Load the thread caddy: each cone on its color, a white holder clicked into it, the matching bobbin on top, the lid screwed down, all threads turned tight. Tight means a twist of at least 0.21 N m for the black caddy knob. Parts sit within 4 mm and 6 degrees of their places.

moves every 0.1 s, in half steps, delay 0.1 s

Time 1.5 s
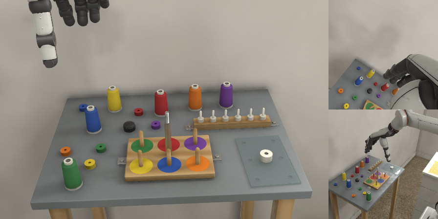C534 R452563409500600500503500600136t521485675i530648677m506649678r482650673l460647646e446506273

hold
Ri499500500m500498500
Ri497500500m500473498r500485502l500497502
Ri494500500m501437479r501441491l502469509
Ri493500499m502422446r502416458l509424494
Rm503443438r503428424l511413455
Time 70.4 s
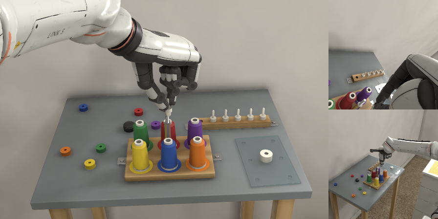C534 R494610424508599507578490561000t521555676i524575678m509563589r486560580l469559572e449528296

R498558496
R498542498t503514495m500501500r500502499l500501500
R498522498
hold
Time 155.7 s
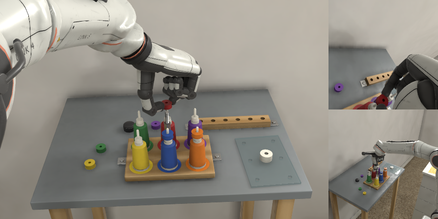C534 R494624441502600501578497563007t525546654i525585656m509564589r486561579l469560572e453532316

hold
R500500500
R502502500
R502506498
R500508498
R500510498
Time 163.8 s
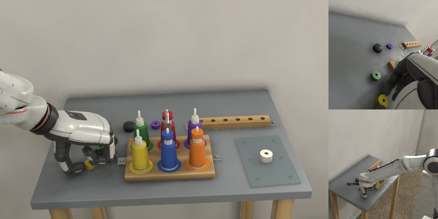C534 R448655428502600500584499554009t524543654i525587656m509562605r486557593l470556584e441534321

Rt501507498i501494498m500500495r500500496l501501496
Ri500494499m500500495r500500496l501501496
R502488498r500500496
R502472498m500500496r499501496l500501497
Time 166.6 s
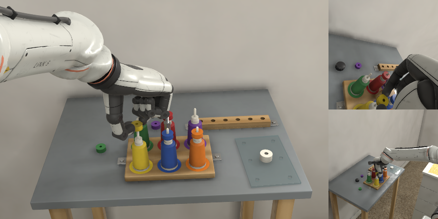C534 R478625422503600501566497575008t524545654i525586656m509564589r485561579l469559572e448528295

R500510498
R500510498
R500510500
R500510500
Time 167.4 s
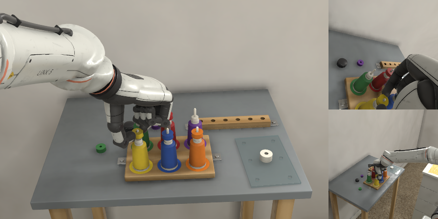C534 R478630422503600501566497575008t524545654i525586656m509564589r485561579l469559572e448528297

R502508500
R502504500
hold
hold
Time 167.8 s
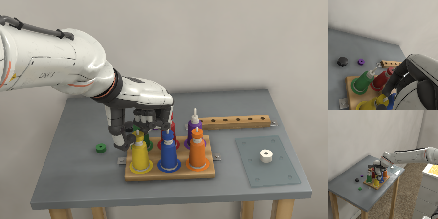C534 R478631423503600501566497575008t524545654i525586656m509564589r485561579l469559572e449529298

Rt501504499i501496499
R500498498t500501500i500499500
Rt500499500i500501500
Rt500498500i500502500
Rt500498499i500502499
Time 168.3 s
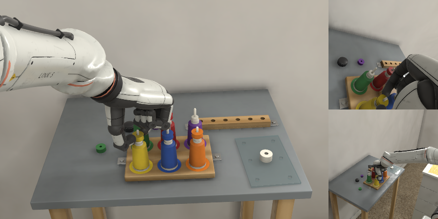C534 R478631422503600502566497575010t524544654i525587656m509564589r485561579l469559572e449528298

Rt500497500i500502500
Rt500495500i499506500m500499505r500499502l500499502
Rt500496500m500498510r500497509l501497508
Rt500498500m500498512r500499507l500499506
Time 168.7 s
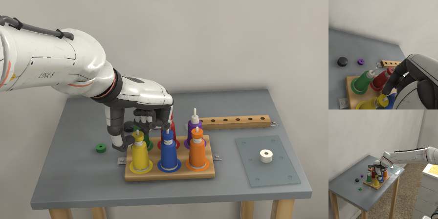C534 R478631422503600502566497575016t524540654i525591656m509563591r486560580l469559573e449528298

Rm500499510r500499504l501499504
Rt500500501m500500506r500500503l501498504
Rm500500504l502498504
Rr500500503l501499505
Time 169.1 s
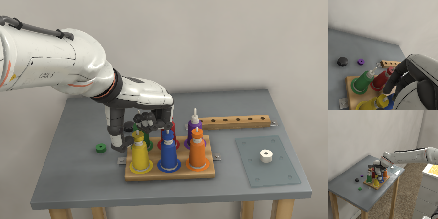C534 R478631422503600502566497575018t524539654i524594656m509562603r486558588l469556580e449528298

Rr500500503
R500490498r500500503
R500470498l500500501
R496456504r500499502
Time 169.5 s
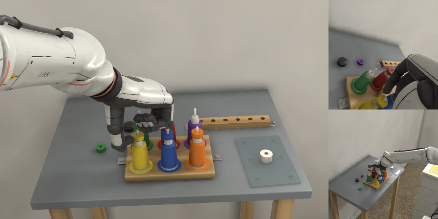C534 R478630422502600501566497575018t524539655i524594656m509561605r486558592l470555584e448528298

R485452511
R466468526
R441492545498498502500
R425520558
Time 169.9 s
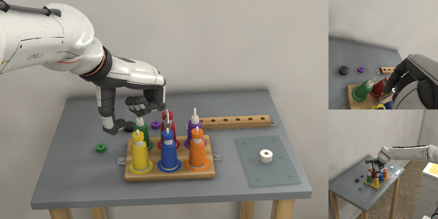C534 R473622427502600502566497575018t524539655i524594656m509561605r486557593l469555584e448528297

R422544560
R433562552500502502500
R443576543
R458580532
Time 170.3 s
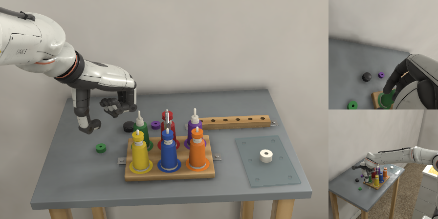C534 R457633439502600500567499575018t524539655i524594656m509561605r486557593l469555584e446531312

R475574519
R490560507
R498542502
R500524498
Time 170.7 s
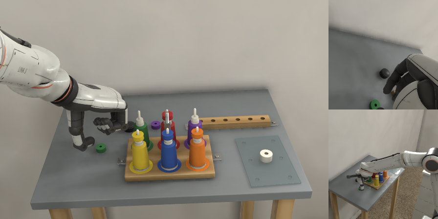C534 R452648443502600500567499575018t524539655i524594656m509561605r486557593l469555584e444535323

hold
hold
R502498498
hold
R502504498
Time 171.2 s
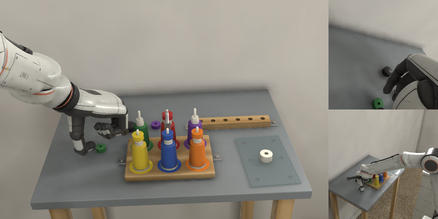C534 R452650443501600500566499575018t524539655i524594656m509561605r486557593l469555584e444535324

R502518498
R502526498
R500522498
R500512498
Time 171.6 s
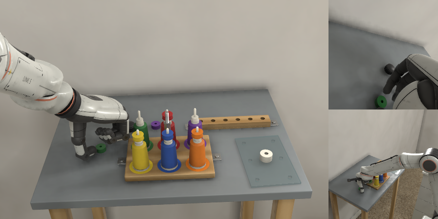C534 R452654443501600500566499575018t524539655i524594656m509561605r486557593l469555584e444536326

hold
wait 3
Rt500505500i500496501
hold
R502502498i500495500
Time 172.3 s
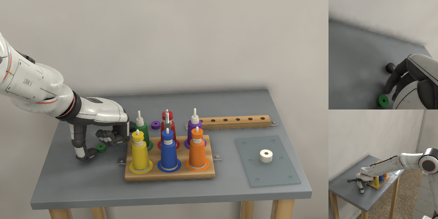C534 R452655443501600501567499575016t524539655i524594656m509561605r486557593l469555584e444536327

Rt500502500i501495500
Rt500502500i501495500
Ri500495501
Rt500499499i500500499
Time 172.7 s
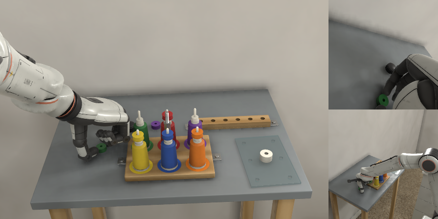C534 R453655443501600501567499575009t524544655i525588656m509561605r486557593l469555584e444536327

Rt500502498i500498498m500500498r500500498l501501498
R500502496t501505497i501495497m500500495r500500496l501501496
Rt501506498r500500496
Rt501507498i501494498m500500495r500500496l501501496
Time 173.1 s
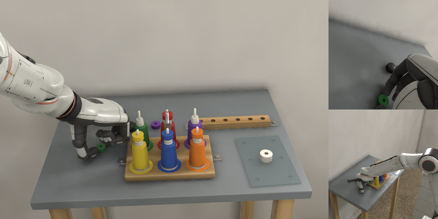C534 R453655443501600500567499575008t524544654i525587655m509562603r486557591l470556582e444537327

Rm500500496r500500496l501501497
R500490500i501494498m500500496r500501496l501501497
R500472500m500500496r500501496l500501497
R502448498500498500500i501493498m500500496r500501496l500501497
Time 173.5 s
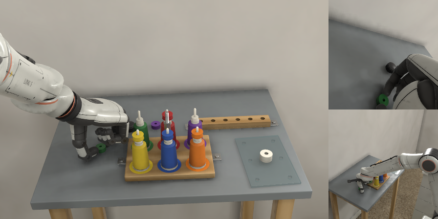C534 R452655443501600500567499575007t525545654i525586655m509562597r486558586l470557578e444536327

R506426496500496500500t500505499i501494499m500500496r500501496l500501497
R516414497500494500500t500503499i501497499m500500496r500501496l500501497
R534412498500488500500m500501497r499502498
R550418495500484500500i500496498m500502498r499502498
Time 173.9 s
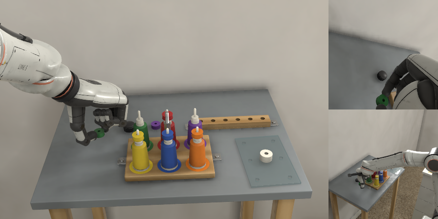C534 R454641443502600501564498576007t525545654i525586656m509562592r486559582l469558574e445533320

R562424494500482500500t500505499i500495498
R568434494502482500500t500505498m500501499
R569450492502484500500t500506498i501494498r500501499l500500499
R564468494500488500500t500507497i501493497
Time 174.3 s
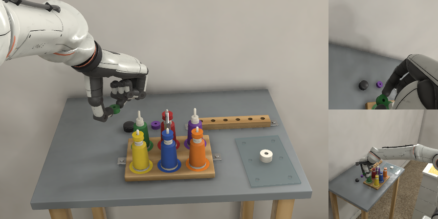C534 R466625442501600501554498584009t525545654i525586656m509564590r486560580l469559573e448531311

R552488495500492500500
R536504496i502492497
R518514495500498498500t501507498
R506514496
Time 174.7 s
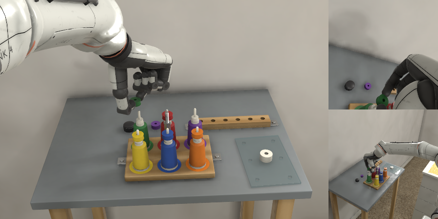C534 R477621441501600502548498588008t524545654i525586656m509564589r486561580l469559572e451530309

hold
hold
hold
hold
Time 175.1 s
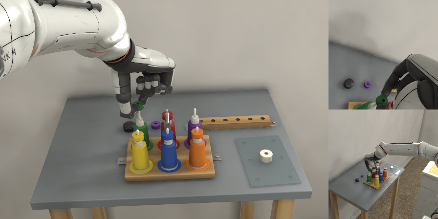C534 R478623441501600502548498588008t525545654i526585656m509564589r486561580l469559572e451531310

R500500498
R500504498
R500508500
R500510500
R500510498
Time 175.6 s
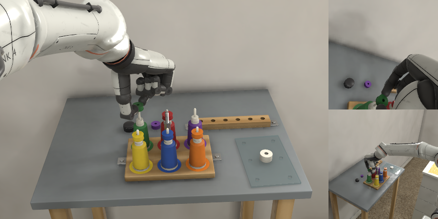C534 R478625441501600501548498588008t525545654i526585656m509564589r486561580l469559572e451531310

R500510496
R502510498
R502510498
R500510498
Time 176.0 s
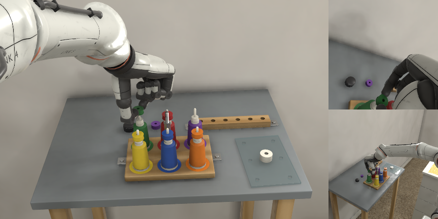C534 R478627441501600501548498588008t525545654i526585656m509564589r486561580l469559572e451531311

R500510498
R500510498
R500510498
R500510498
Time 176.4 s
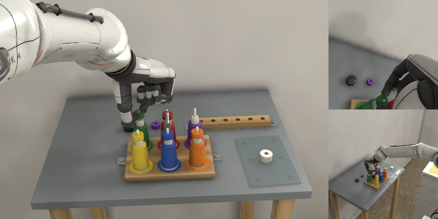C534 R478630441502600501548498588008t525545654i526585656m509564589r486561580l469559572e451531312

R500506498
R500502500
hold
R500498498
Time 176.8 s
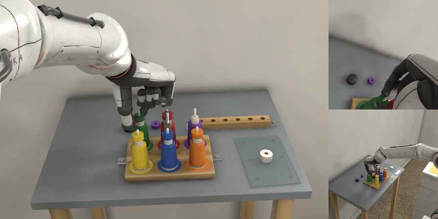C534 R478631441502600502548498588008t525545654i526585656m509564589r486561580l469559572e451531312

hold
Rt500504499i500496498
Rt500501500i500499500
Rt500499500i500501500
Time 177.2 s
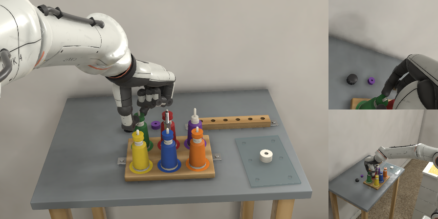C534 R478631441502600502548498588008t525545654i526586656m509564589r486561580l469559572e451531312

Rt500498500i500502500
Rt500498500i500502500
Rt500497500i500503500
Rt499494500i499507500m500499505r500499502l500499502
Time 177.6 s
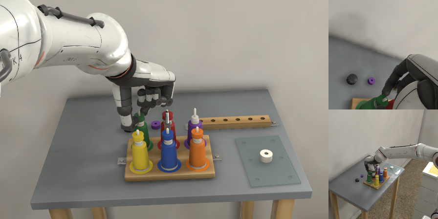C534 R478631441502600502548498588012t524542655i526588657m509564589r486561580l469559572e451531312

Rt500496500m500499508r500499505l501497508
Rt500498500i499504500m500499508r500495507l501499506
Rt500501500m500500509r500498509l501499504
Rm500500508r500500505l501498504
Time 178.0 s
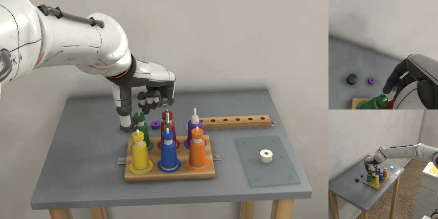C534 R478631441502600501548498588019t524538655i525594657m509562597r486558586l469557579e451531312

Rr500500506l501498504
R500490498m499500503r500500503
R500474498r500500503l501500502
R502458502r500500502l501500502
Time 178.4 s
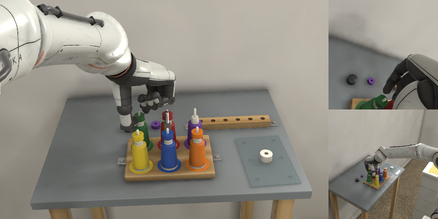C534 R478630441502600501548498588018t524539655i525594657m509562605r486557592l470555583e451531312

R504444506500504500500m500500501
R507450520500508500500l500501501
R512470543500514500500
R519504561498520502500
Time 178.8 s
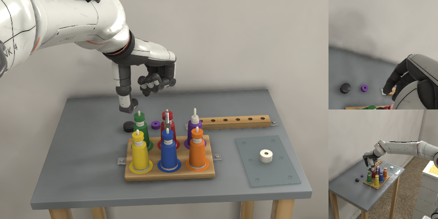C534 R479620444501600502551498586018t524539655i525594657m509562605r486557594l470555584e451531311

R524532573498526502500
R524552573500526500500
R518562565502524498500
R513568549502520498500
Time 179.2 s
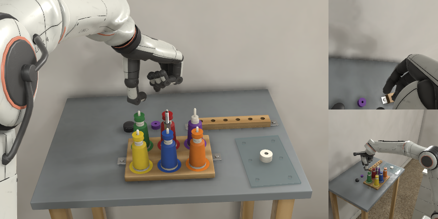C534 R484628459500600500566500575018t524539655i525594657m509562605r486557594l470556584e453538329

R507574526502512498500
R504570508502506498500
R502562498
R500548498
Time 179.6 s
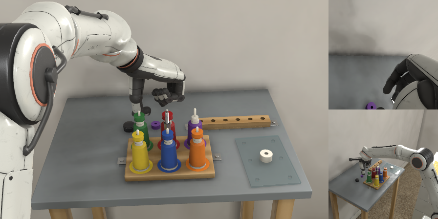C534 R486643465501600499572500569018t524539655i525594657m509562605r486557594l470556584e454545341

R500534498
R500518498
R500506498
hold
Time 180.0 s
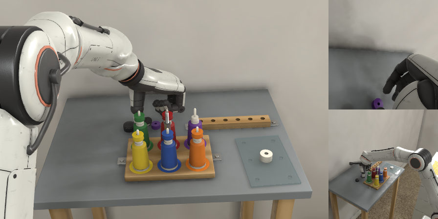C534 R486650465501600500572499569018t524539655i525594657m509562605r486557594l470556584e454546343

hold
hold
R500510498
R500524498
R500526498
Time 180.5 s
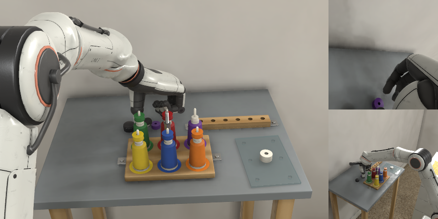C534 R486651465501600500572499569018t524539655i525594657m509562605r486557594l470556584e454546343

R500516498
R500506498
hold
Ri499500500
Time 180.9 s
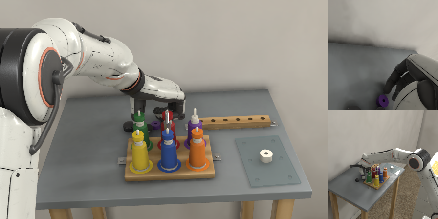C534 R486655465501600500572499569018t524539655i525594656m509562605r486557594l470556584e454547344

hold
Rt501503500i500497500
Rt500505500i500495500
hold
R500500498t500503500i501495500
Ri500495500
